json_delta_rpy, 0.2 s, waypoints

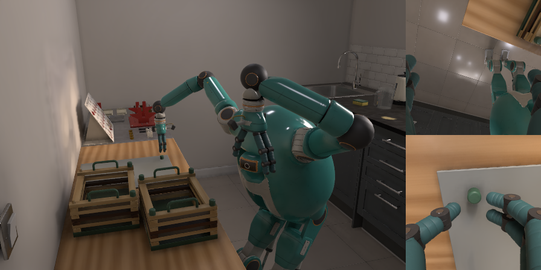R 230 -676 870, 1 3 -100, 30 95 3, 30, tips 0 -24 145, 12 23 147, -12 23 146. L 399 313 1169, 0 0 -100, 0 -100 0, 126, tips 0 75 145, 12 -74 147, -12 -74 147. Base. Camera 1004 1049 1552, -49 -81 -31, -85 52 -2

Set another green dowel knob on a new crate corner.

{"right": {"position": {"x": 1.0, "y": -0.5, "z": -13.0}, "rotation": {"roll": -0.2, "pitch": -0.4, "yaw": 0.0}, "thumb": {"thumb_x": 0.0, "thumb_y": -0.1, "thumb_z": 0.0}, "index": {"index_x": 0.0, "index_y": 0.3, "index_z": 0.1}, "middle": {"middle_x": 0.0, "middle_y": 0.2, "middle_z": 0.2}}, "left": {"position": {"x": 0.1, "y": -0.1, "z": -0.2}}}
